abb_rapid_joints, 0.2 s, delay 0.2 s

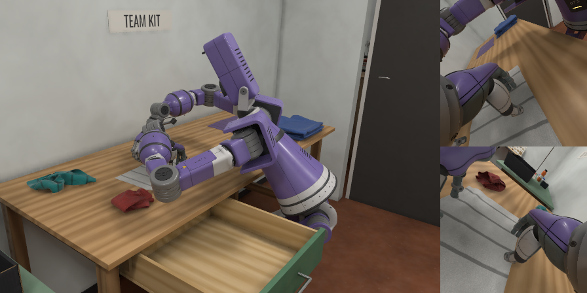R joints 136 37 -102 97 107 -44 -15, 559 -15 850, 2 6 -100, 36 93 6, 48, tips 15 15 124, 21 79 125, 4 79 125, -13 79 122. L joints 102 44 -59 118 108 -79 -42, 396 49 849, -2 -6 -100, 36 93 -6, 49, tips 15 -15 125, 21 -78 125, 4 -79 125, -13 -79 122. Torso joints 264. Base. Camera -69 1446 1491, 19 -92 -35, -98 -21 3
T_ROB_R: MoveAbsJ [135.9,36.9,-102.1,96.7,106.9,-43.5,-15.1], vmax, fine, tool0;
T_ROB_R: g_MoveTo 48.5;
T_ROB_R: Set_thumb [15.1,15.2,124.1];
T_ROB_R: Set_index [20.9,78.6,125.5];
T_ROB_R: Set_middle [3.9,78.6,125.0];
T_ROB_R: Set_ring [-12.7,79.2,121.5];
T_ROB_L: MoveAbsJ [102.0,44.5,-59.2,118.0,107.7,-79.0,-41.8], vmax, fine, tool0;
T_ROB_L: g_MoveTo 48.5;
T_ROB_L: Set_thumb [14.9,-14.9,124.7];
T_ROB_L: Set_index [21.1,-78.2,125.4];
T_ROB_L: Set_middle [4.2,-78.7,125.4];
T_ROB_L: Set_ring [-12.6,-79.4,121.8];
Set_torso [263.8];
Set_base [0.0,0.0,0.0];

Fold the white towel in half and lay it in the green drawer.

T_ROB_R: MoveAbsJ [133.8,36.7,-102.8,96.7,104.5,-41.3,-14.9], vmax, fine, tool0;
T_ROB_R: Set_thumb [15.1,15.3,124.1];
T_ROB_R: Set_index [20.9,78.4,125.5];
T_ROB_R: Set_middle [4.0,78.4,125.0];
T_ROB_R: Set_ring [-12.7,79.0,121.5];
T_ROB_L: MoveAbsJ [99.5,45.0,-60.0,118.1,105.7,-77.7,-43.5], vmax, fine, tool0;
T_ROB_L: g_MoveTo 48.4;
T_ROB_L: Set_thumb [15.4,-14.6,124.3];
T_ROB_L: Set_index [21.1,-78.4,125.4];
T_ROB_L: Set_middle [4.2,-78.2,124.8];
T_ROB_L: Set_ring [-12.6,-79.2,121.8];
Set_base [-0.1,-0.1,0.0];
